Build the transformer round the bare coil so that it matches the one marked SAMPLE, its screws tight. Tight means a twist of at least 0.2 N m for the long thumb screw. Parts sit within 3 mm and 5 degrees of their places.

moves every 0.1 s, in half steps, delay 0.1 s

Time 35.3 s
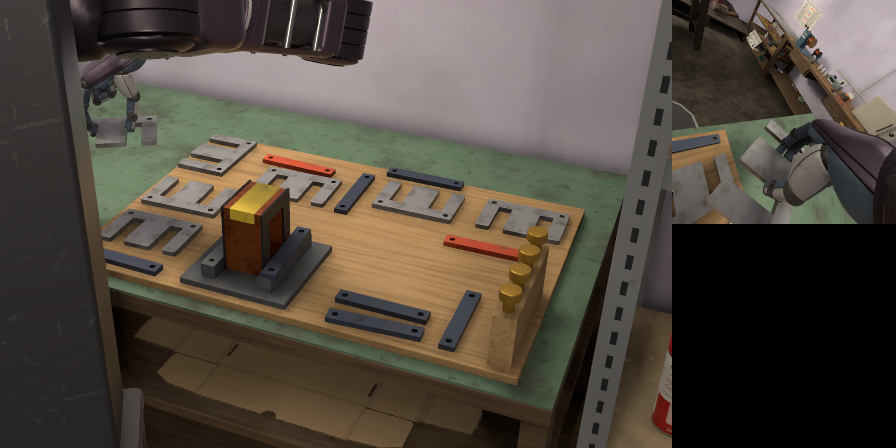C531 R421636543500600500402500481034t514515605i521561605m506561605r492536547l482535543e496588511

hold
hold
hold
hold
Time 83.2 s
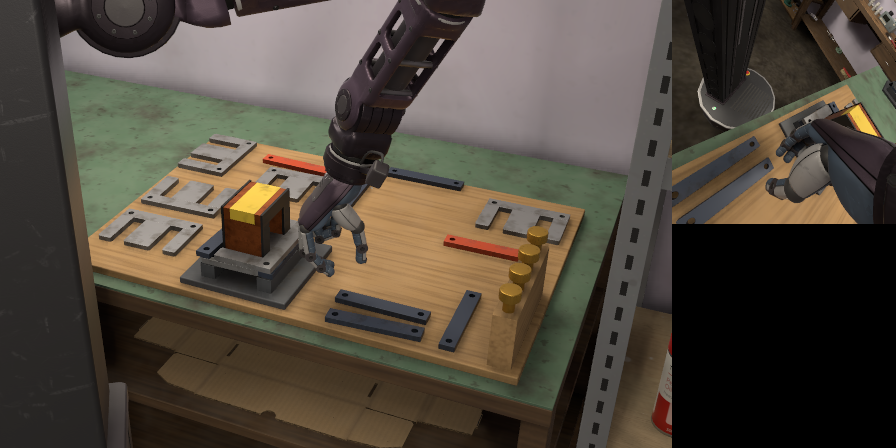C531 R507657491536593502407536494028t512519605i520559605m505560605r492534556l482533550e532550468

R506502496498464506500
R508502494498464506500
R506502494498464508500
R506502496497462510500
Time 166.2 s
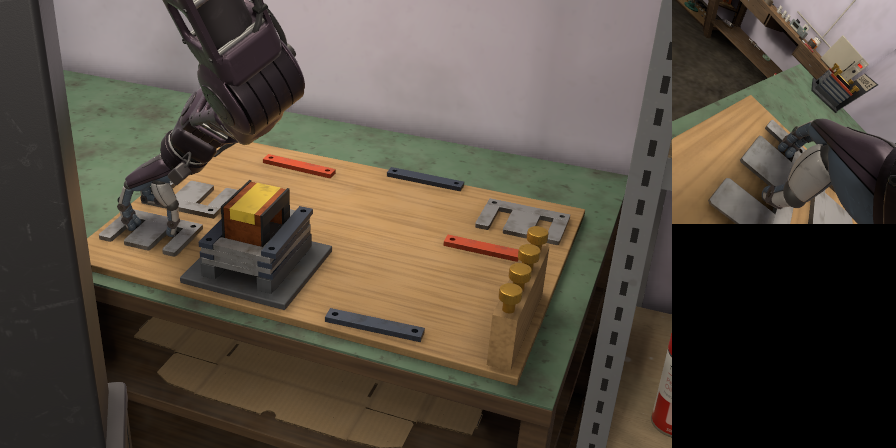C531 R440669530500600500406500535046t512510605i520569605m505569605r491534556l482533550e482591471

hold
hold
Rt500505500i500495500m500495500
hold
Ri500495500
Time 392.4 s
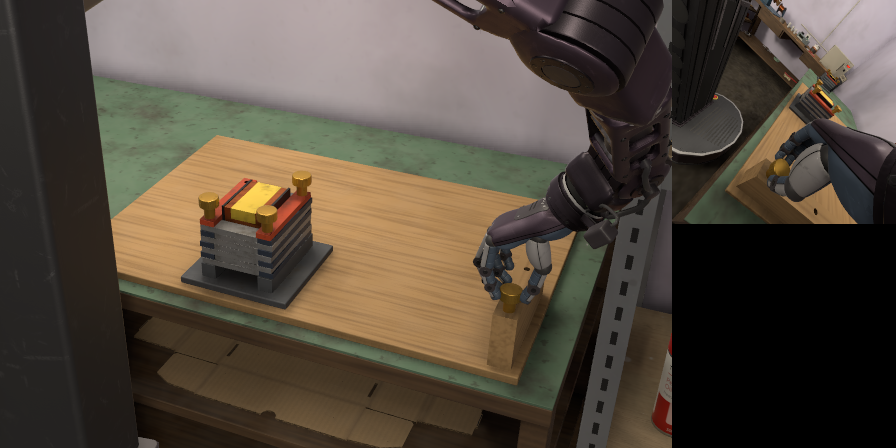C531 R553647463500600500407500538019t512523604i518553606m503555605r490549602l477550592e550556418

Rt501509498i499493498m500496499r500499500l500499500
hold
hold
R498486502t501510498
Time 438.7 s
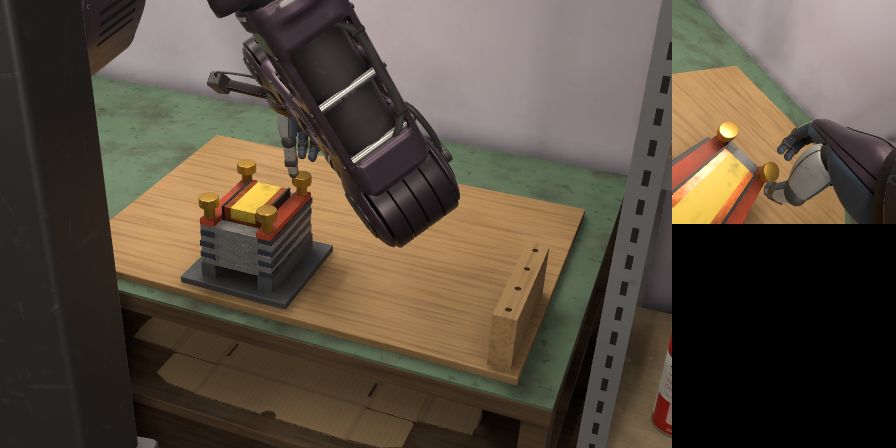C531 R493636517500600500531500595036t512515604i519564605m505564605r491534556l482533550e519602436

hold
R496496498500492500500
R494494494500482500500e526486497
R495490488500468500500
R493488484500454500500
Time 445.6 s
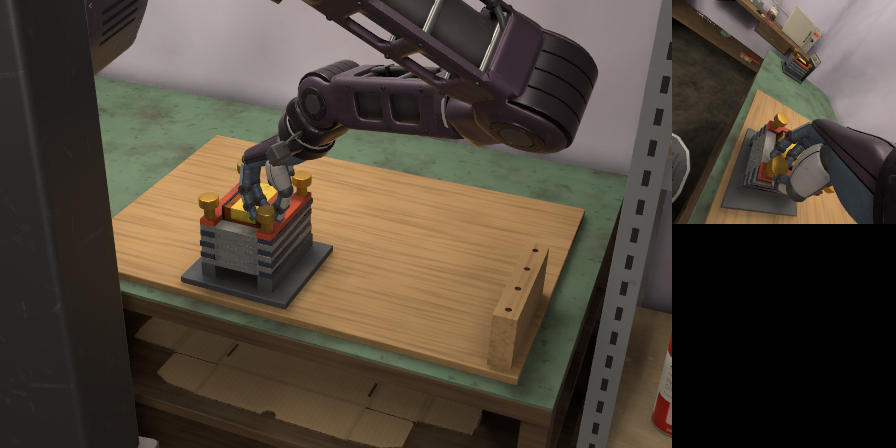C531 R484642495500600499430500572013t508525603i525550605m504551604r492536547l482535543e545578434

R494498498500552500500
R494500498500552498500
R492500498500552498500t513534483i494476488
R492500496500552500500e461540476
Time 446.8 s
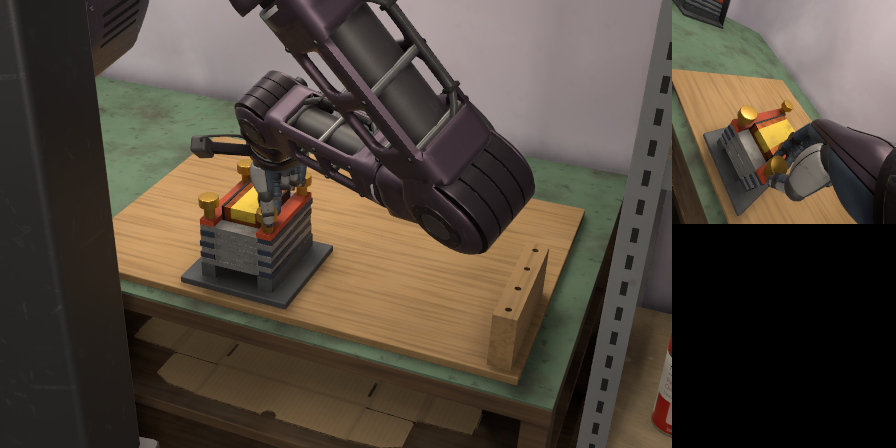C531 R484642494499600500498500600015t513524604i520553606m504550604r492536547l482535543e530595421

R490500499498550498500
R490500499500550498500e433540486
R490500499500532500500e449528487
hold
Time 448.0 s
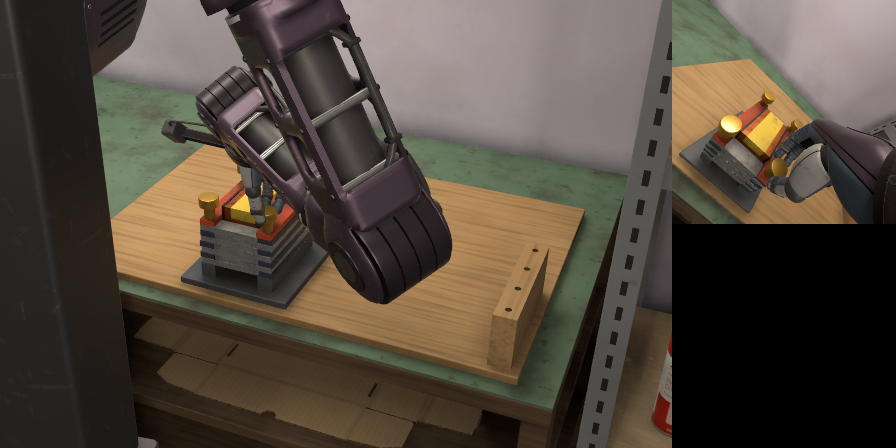C531 R483641494500600500534500594025t512519604i520558606m504556605r492536547l482535543e514604417

R496488502t500495500i500506499m501511499r500499504l500498504e457514480
R498482502m501505500r500498504l500499503e435520472
R498478500m500500501r500499504l500500502e423520472
R498480498t500501500m500498501r500499504l500501503e423516476
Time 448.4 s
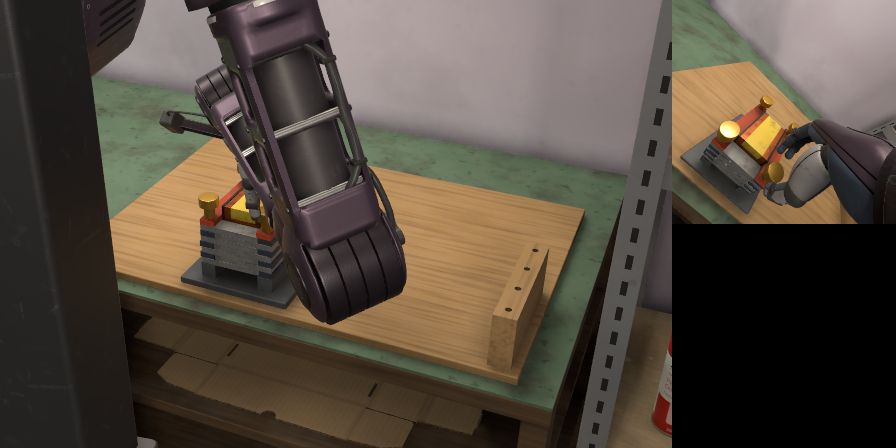C531 R483637494499600500534500594038t512514604i520564605m505566605r492534552l482533547e503607412

Rr500501503e451508485
R500498500r500500502l500500501
Rl501499502
hold
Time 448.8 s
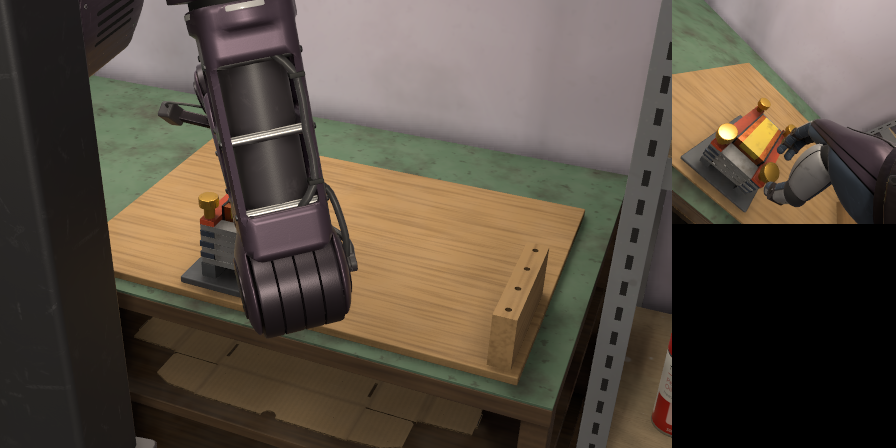C531 R483636494500600500534500594037t512515604i520564605m505564605r492534555l482533549e497608410

R498498502e488502499
R496486504e444508495
R496474502e396508494
R496474500e390504498
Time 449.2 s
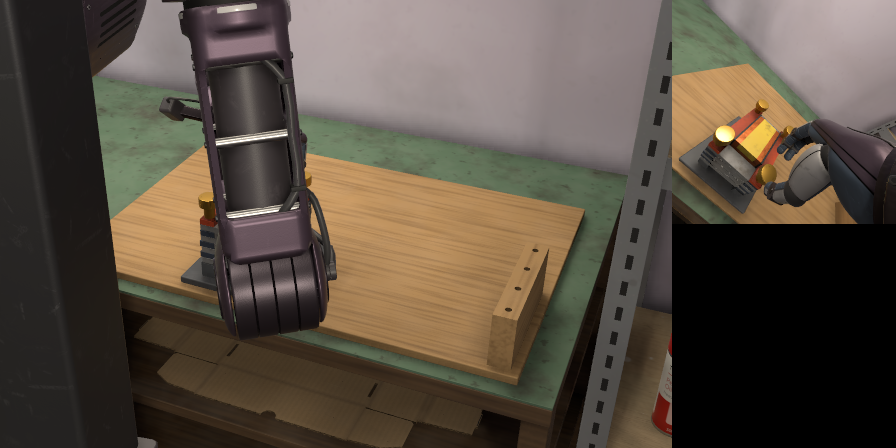C531 R483633494499600500534500594037t512515604i520564605m505564605r492533556l482533550e485609409

R498484500e434500500
hold
hold
hold
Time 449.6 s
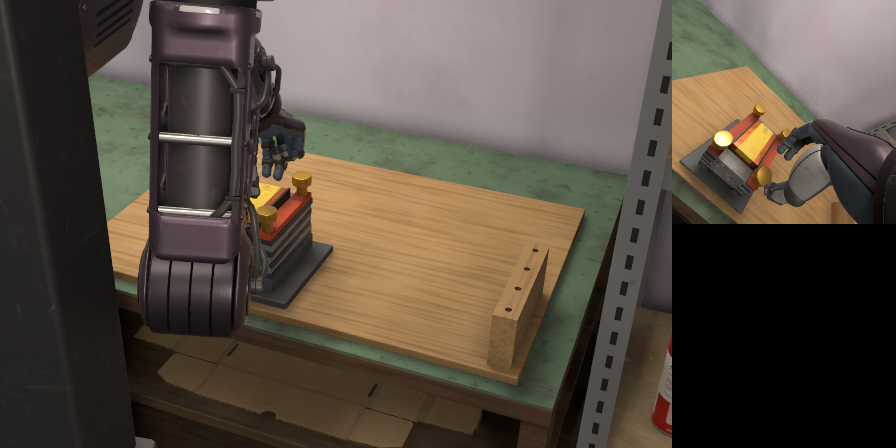C531 R483631494500600500534500594037t512515604i520564605m505564605r492533556l482533550e477609409

hold
hold
R496498508502498500500
R491492524506488500500e525504513
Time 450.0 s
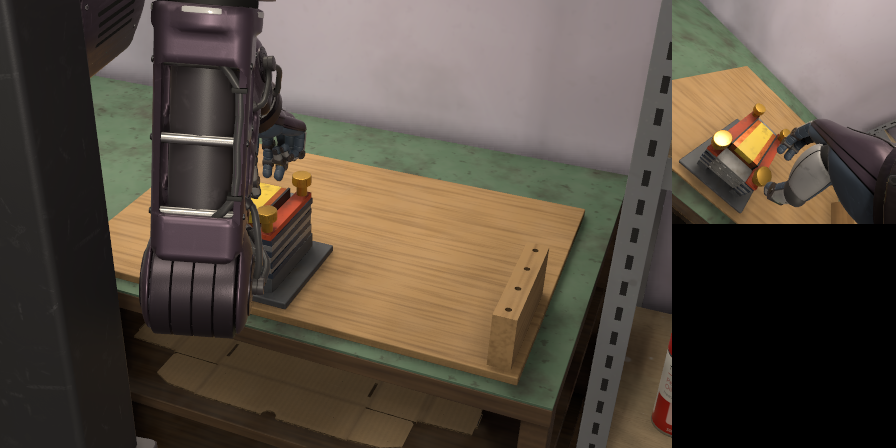C531 R483631495500600500533500594037t512515604i520564605m505564605r492533556l482533550e477609409

R482484543512474501500e552506529
R475478559516462501500e578506545
R472472567516452501500e599500560
R472470565514444499500e618488571
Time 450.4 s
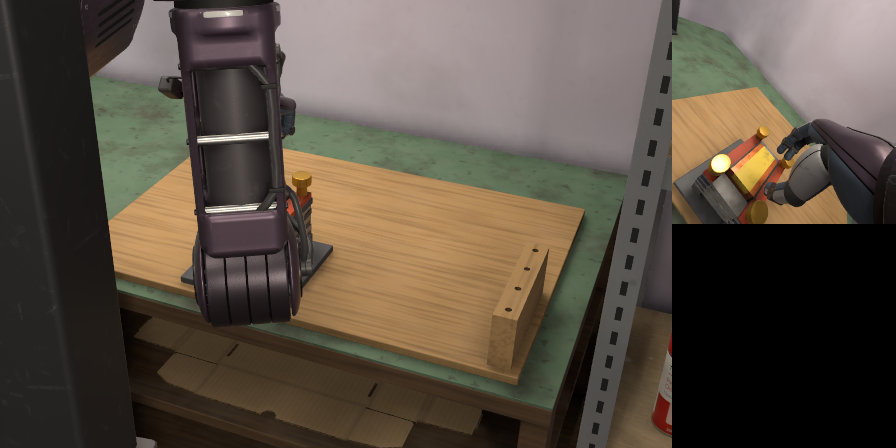C531 R478626506498599510508490599037t512515604i520564605m505564605r492533556l482533550e492610418

R483472557510442497500e632472576
R497474546506444496500e640452578
R518476533498450496500e640432572
R541478522492458494500e633414562
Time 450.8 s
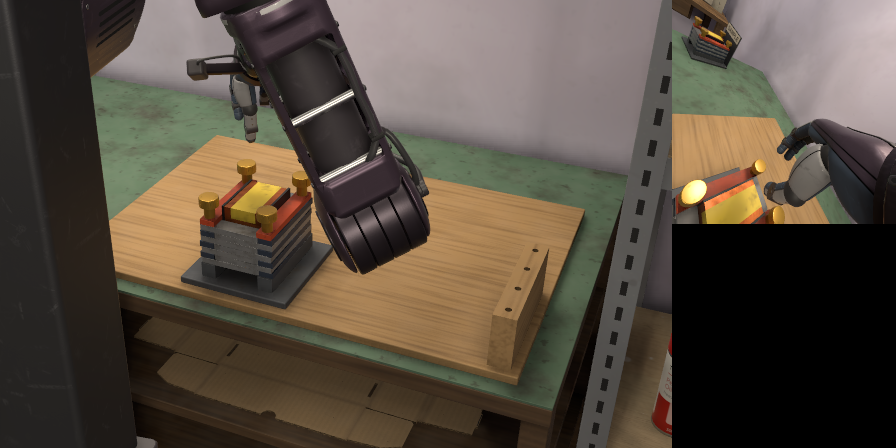C531 R478621516497599513469487594037t512515604i520564605m505564605r492533556l482533550e520601434

R559476515488470493500e618404547
R570472508486480495500e600402532
R570472504486490497500e581410517
R562474500488496499500e562422506
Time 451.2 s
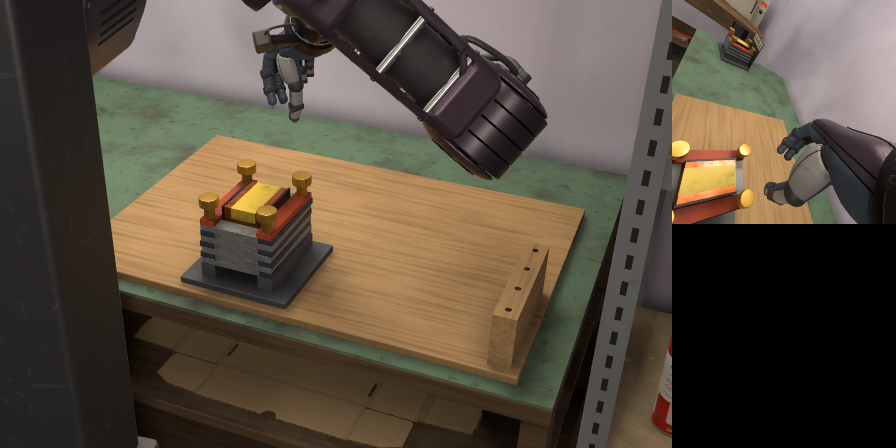C531 R492616518500600504453496588037t512515604i520564605m505564605r492533556l482533550e541582442

R548476499492500500500e542440500
R528484500496502500500e524466497
hold
R500498500
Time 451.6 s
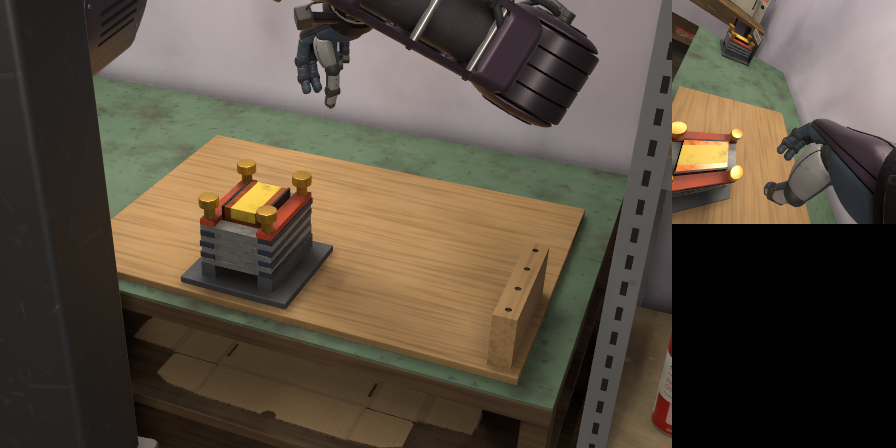C531 R499612518500600500454500589037t512515604i520564605m505564605r492533556l482533550e547574442

hold
hold
R492504496500492500500
R484510493500482500500
R473516488498468500500
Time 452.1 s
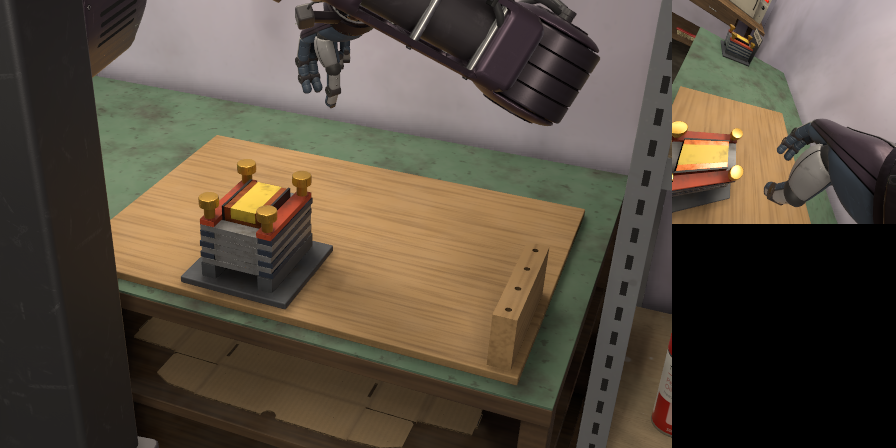C531 R498613517500600500450500587037t512515604i520564605m505564605r492533556l482533550e547574442

R463522484498454500500
R453530479500440502500
R447534475500432502500
R445534475500430500500
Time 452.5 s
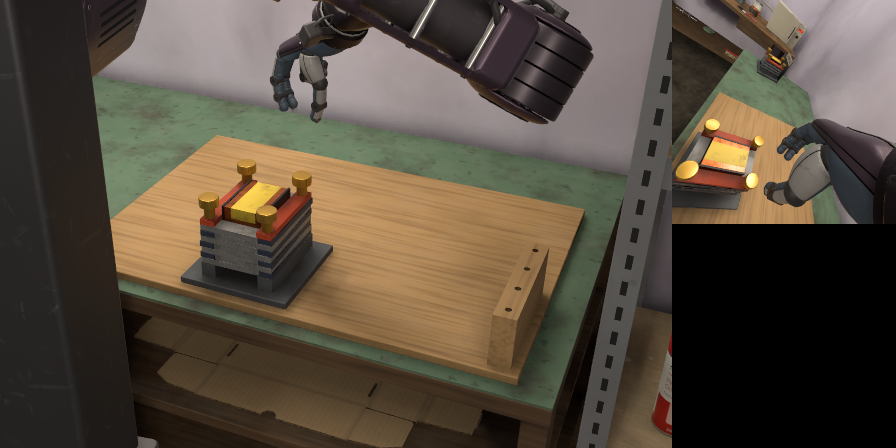C531 R492618514500600500426500568037t512515604i520564605m505564605r492533556l482533550e546575445

R443536475500428500500
R443536475500428500500
R443536473500428500500
R443536475500430500500
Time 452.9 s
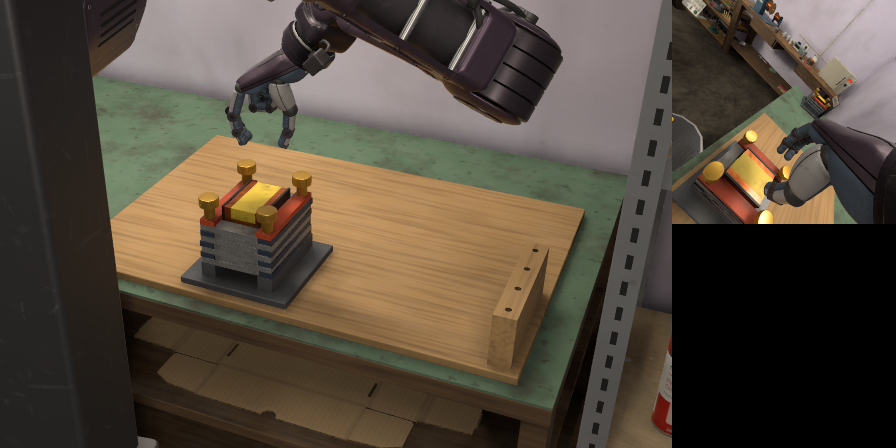C531 R479626508500600499401500515037t512515604i520564605m505564605r492533556l482533550e538580454

R445534475500430500500e465504554
R449530477500436500500e471488558
R459526482500446500500e475482555
R471518486500462500500e482484543
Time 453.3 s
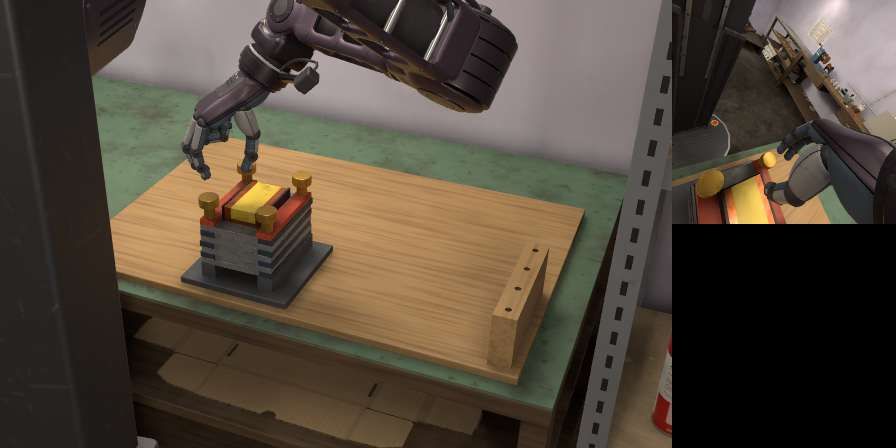C531 R468633503500600500405500467037t512515604i520564605m505564605r492533556l482533550e531579466

R480512491500476500500e488486531
R490506493500488500500e495492516
hold
hold
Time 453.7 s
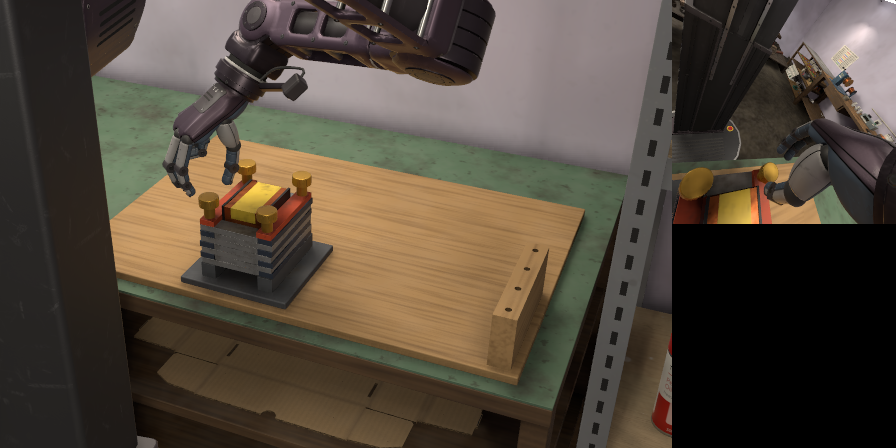C531 R465636502500600500412500453037t512515604i520564605m505564605r492533556l482533550e530577470

hold
hold
R496504500t500503500i500499500m500498499
R496510500t501512498i500494499m500494498r500501498l500500498
R498520500t500505500i500498500m500497500r499500500l500500499
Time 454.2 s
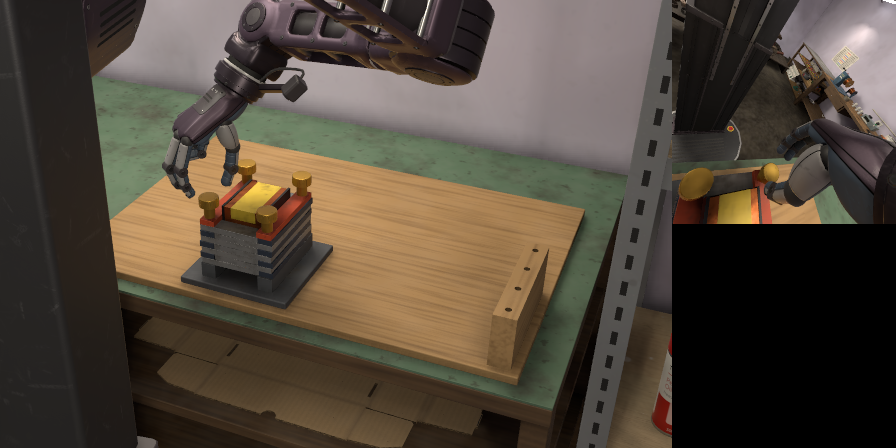C531 R465637502500600499412500453032t513518604i520563605m505562605r492534555l482533550e529578471

R498524500502502500500t501513498i499493499m500493499r500500498l500500498
R498522500t500495501i500501501m500501501r500500501l500500501
R496516500
Rt500493501
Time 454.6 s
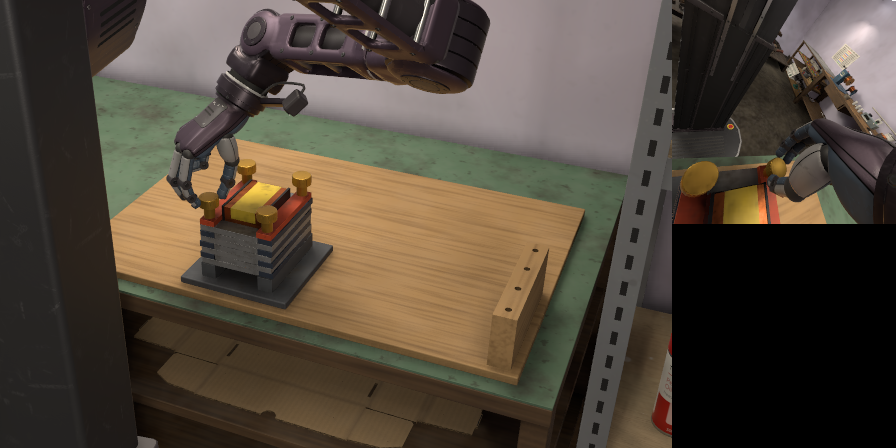C531 R465641502500600500411500453027t513520604i520560605m505559605r492534555l482533550e528580470

Rt500497501
Rt500499500
hold
Rt500501500
hold
Rt500505500i500494500m500495500
Rt500505500
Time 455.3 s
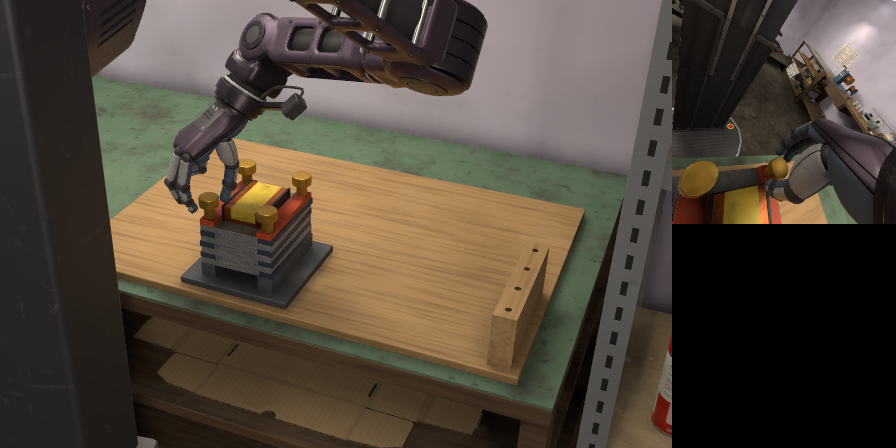C531 R465642502500600500411500453031t513518605i520561606m505561605r492534555l482533550e528580470

Rt500505500i500493500m500495500
Rt500502500i500493500m500495500
R498500498t500499500i500493500m500495500
Ri500498499m500495500
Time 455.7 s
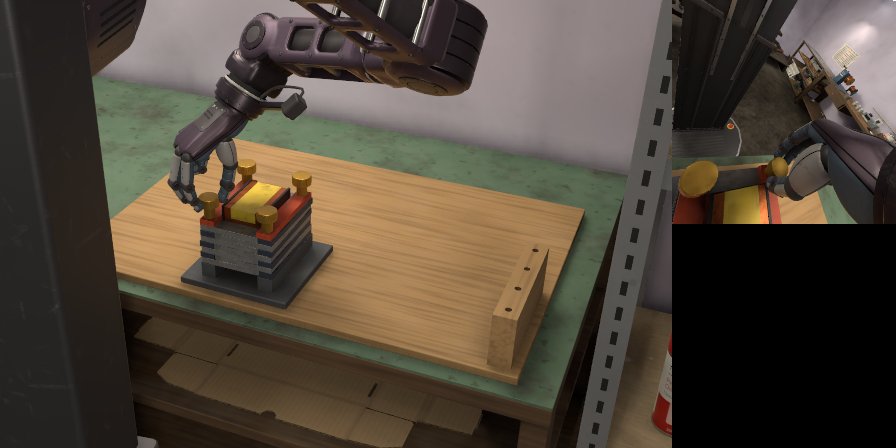C531 R465642502500600500412500453021t513521605i520554606m505554605r492534555l482533550e528580470

Rt500503500i500496499m500499500
Rt501518495i499491497m500495497r500500499l500500499
Rt503530489i497485495m500489494r500500497l500500498
Rl501500498
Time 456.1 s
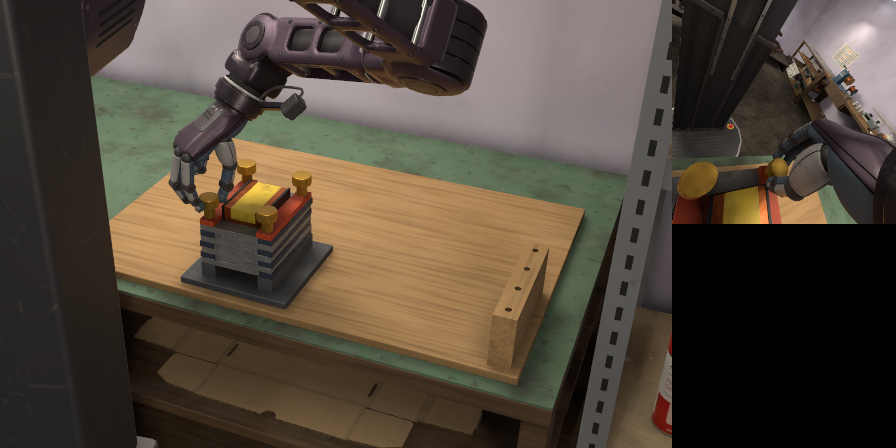C531 R465642502500600500412500453018t512522605i521552606m505553605r492534555l482533550e528580470

Ri497484494m499488495l501500498
Rr500500498l501500498
Rr500500498
Rr500500498l500500498
hold
Rt504526490r500500498l500500498
hold
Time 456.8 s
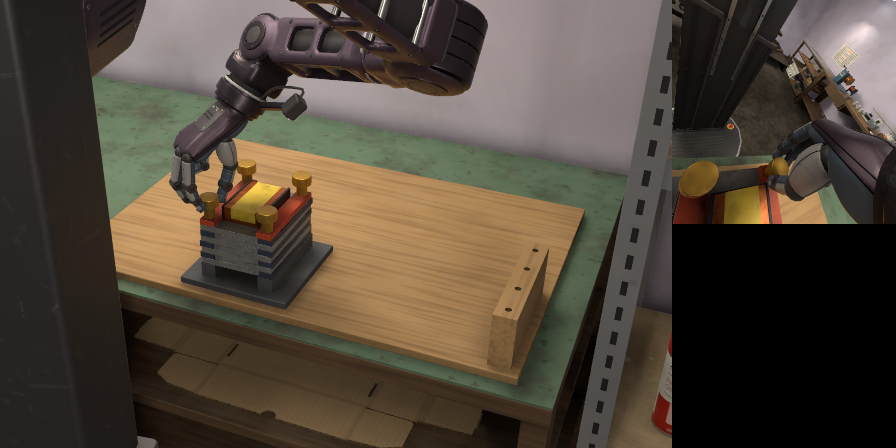C531 R465642502500600500411500453016t512523604i521552606m504552605r492534550l482533545e528580470

R498500498
Rr499501498l500501499
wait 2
R498500498500538500500
R498500498500578500500i496484494r500501499l500501499
R498500496500594500500t505528488i496483493m500488494
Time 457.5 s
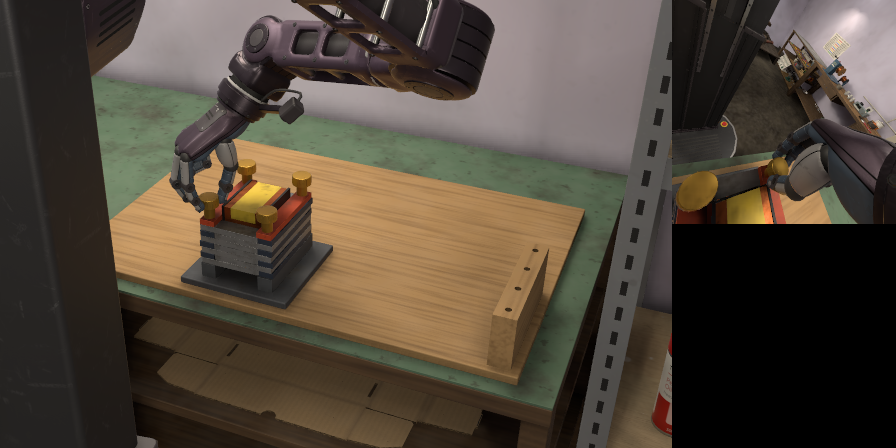C531 R465642502500600500402500478016t512523604i521552606m504552605r491535548l482534544e532580464

R498500498500594500500t506531486i496481492m500486493
R498500498500578502500t507534484i496480491m500484492r500501499
R498500496500562502500t507535483i495479491
R496500496500554500500r500501500
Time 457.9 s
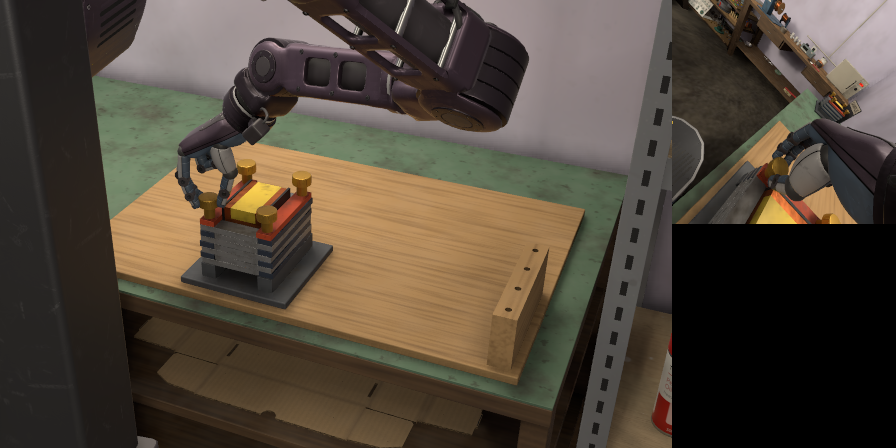C531 R465642502499600500406499535016t512523604i520552606m505552605r491536547l482535543e536583453

R496500496500552500500
R496500496500552500500
R496500496500552500500t509535483m499482491
R496500498500554500500
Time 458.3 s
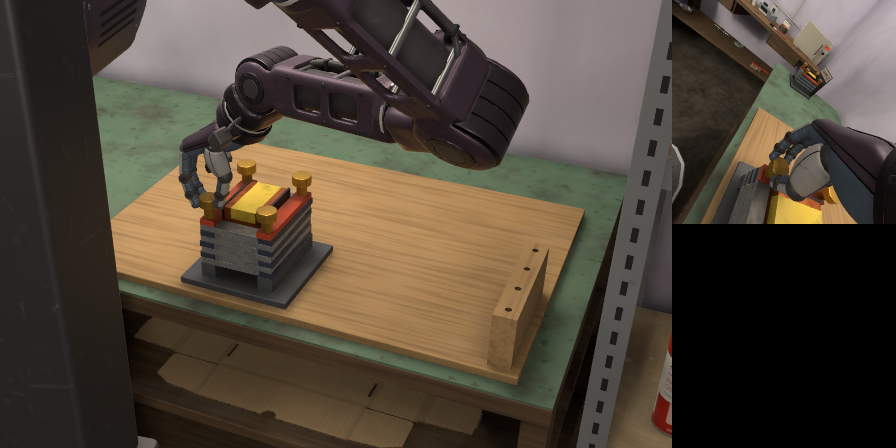C531 R465642502499600500423499563014t510524604i525547605m506553605r492536547l482535543e535588447

R496500498500552500500
R496500496500552500500t512535482m496481490
R496500496500552498500
R496500498500552498500t513535482i491483491m498480489
